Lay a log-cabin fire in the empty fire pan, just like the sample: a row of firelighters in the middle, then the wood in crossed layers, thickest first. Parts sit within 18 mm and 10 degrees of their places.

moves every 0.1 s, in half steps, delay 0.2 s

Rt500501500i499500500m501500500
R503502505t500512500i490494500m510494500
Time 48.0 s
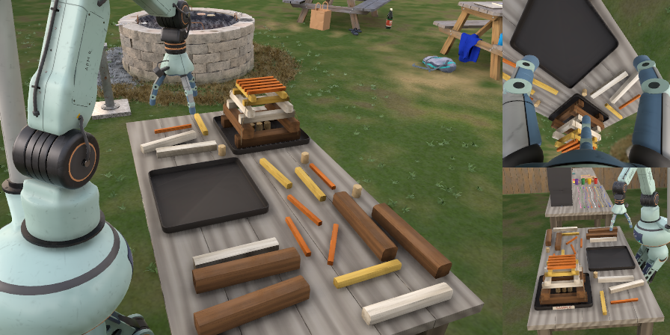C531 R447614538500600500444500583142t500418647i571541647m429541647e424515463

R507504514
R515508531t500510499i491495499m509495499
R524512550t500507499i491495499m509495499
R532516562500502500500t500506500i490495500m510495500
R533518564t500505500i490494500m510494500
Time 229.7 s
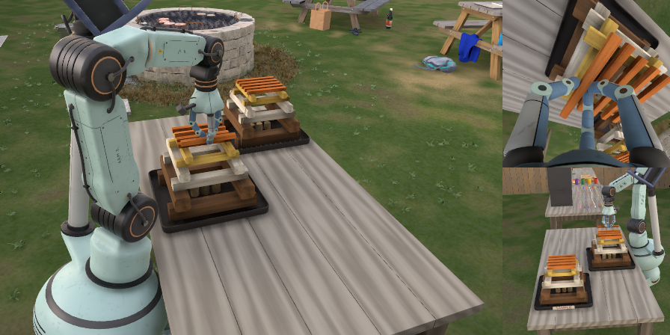C531 R470631508499600505467495594010t500481646i506507643m493507643e426556432

R500512500
R500508500t500508496i499496498m502495498
R500504500t500501499i508501502m493501502
R500502500t500495501i514504504m486504504
Rt500495501i514504504m485505504
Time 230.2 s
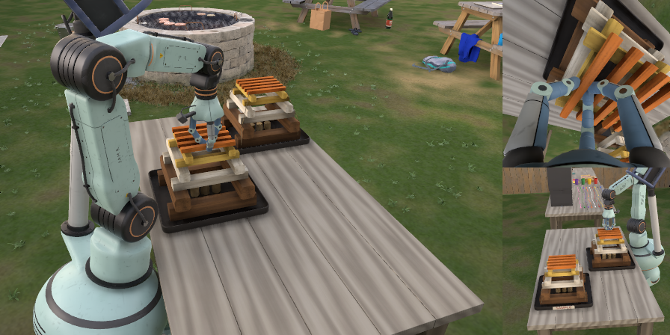C531 R470635508499600505467495594010t500481646i506507643m494507643e426556432

Rt500495501i512504503m488504503
Rt500498500i504502501m496502501
hold
hold
R500490500t500501500i499500500
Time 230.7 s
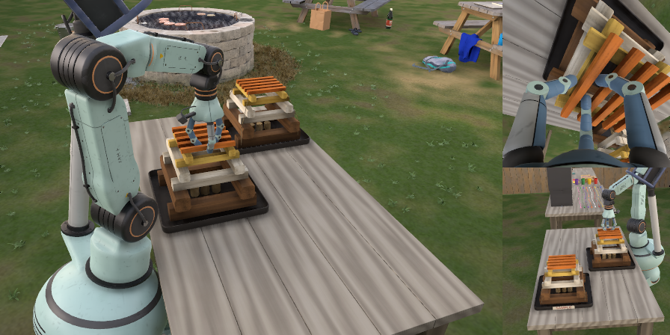C531 R470635508499600505467495594034t500475647i522512647m478512647e426556432

R502478499t500495500i504503500m496503500
R513472489t500488500i510506500m490506500
R527468476
R545466460
R561464448
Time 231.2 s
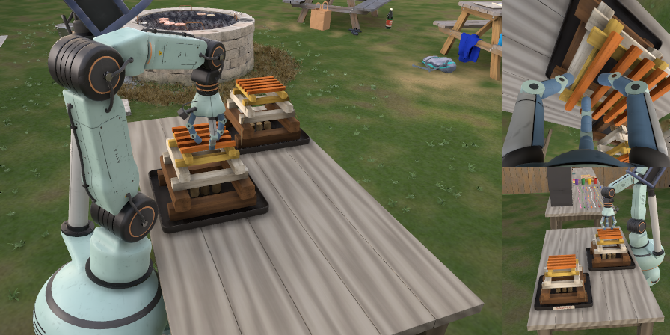C531 R472630506499600505467495594048t500468647i527516647m473516647e425556432

R569464441
R569464439
R572468436
R572474436
R569488441
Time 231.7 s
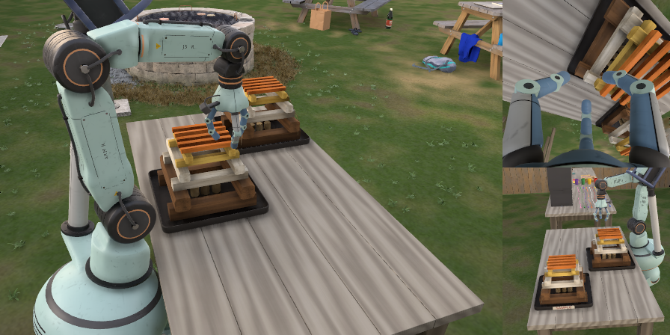C531 R488620492498600506467494594057t500464647i531518647m469518647e417556440

R560502451
R542510465
R524514479
hold
R502504499
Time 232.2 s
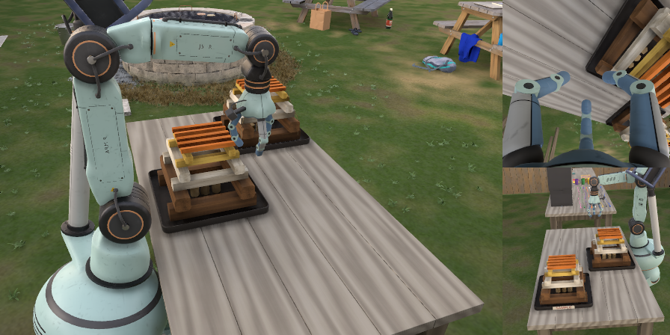C531 R503619479498600506467494594057t500464647i531518647m469518647e421555452

hold
R500500500
hold
hold
hold
